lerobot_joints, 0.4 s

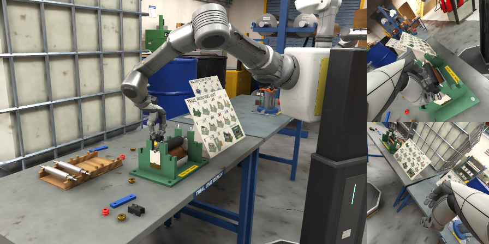R joints 82 123 -74 127 135 -58 -40, 407 -448 351, 0 0 -100, 57 82 0, 34, tips 14 26 134, 25 76 136, 7 76 136, -11 76 131. L joints 75 133 -110 106 149 -60 -99, 228 633 176, 0 -1 -100, -54 84 0, 19, tips 16 -32 134, 26 -68 135, 7 -68 135, -11 -47 60. Torso joints 719. Base. Camera -851 1033 539, 87 -41 -26, -42 -91 2
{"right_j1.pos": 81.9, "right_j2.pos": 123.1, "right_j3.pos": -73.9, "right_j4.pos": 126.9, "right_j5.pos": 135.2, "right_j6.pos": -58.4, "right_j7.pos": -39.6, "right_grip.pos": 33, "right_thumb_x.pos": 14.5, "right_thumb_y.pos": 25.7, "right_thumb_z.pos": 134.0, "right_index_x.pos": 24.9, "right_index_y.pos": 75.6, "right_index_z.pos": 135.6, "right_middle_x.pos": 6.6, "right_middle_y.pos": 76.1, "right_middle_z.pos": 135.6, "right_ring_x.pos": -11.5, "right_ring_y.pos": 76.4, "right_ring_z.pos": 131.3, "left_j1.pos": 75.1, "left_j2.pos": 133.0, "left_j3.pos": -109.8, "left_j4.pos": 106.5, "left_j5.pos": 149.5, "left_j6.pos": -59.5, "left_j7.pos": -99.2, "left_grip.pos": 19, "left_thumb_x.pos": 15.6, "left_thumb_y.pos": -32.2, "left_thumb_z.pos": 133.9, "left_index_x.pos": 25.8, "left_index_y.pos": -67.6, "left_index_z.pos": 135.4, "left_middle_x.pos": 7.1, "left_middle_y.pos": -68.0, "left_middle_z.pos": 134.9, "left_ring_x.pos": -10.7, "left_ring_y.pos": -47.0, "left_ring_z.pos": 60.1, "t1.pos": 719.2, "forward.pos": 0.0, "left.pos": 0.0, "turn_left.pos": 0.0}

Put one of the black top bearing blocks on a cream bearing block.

{"right_j1.pos": 81.9, "right_j2.pos": 123.1, "right_j3.pos": -73.9, "right_j4.pos": 126.9, "right_j5.pos": 135.2, "right_j6.pos": -58.4, "right_j7.pos": -39.7, "right_grip.pos": 33, "right_thumb_x.pos": 14.8, "right_thumb_y.pos": 25.8, "right_thumb_z.pos": 134.0, "right_index_x.pos": 24.9, "right_index_y.pos": 75.6, "right_index_z.pos": 135.6, "right_middle_x.pos": 6.6, "right_middle_y.pos": 75.6, "right_middle_z.pos": 135.6, "right_ring_x.pos": -11.5, "right_ring_y.pos": 76.5, "right_ring_z.pos": 131.3, "left_j1.pos": 75.3, "left_j2.pos": 132.2, "left_j3.pos": -111.3, "left_j4.pos": 106.3, "left_j5.pos": 149.8, "left_j6.pos": -58.2, "left_j7.pos": -100.0, "left_grip.pos": 4, "left_thumb_x.pos": 14.6, "left_thumb_y.pos": -57.3, "left_thumb_z.pos": 124.8, "left_index_x.pos": 24.1, "left_index_y.pos": -54.8, "left_index_z.pos": 131.3, "left_middle_x.pos": 6.0, "left_middle_y.pos": -56.5, "left_middle_z.pos": 130.1, "left_ring_x.pos": -10.6, "left_ring_y.pos": -46.3, "left_ring_z.pos": 60.4, "t1.pos": 719.3, "forward.pos": 0.0, "left.pos": -0.1, "turn_left.pos": 0.0}
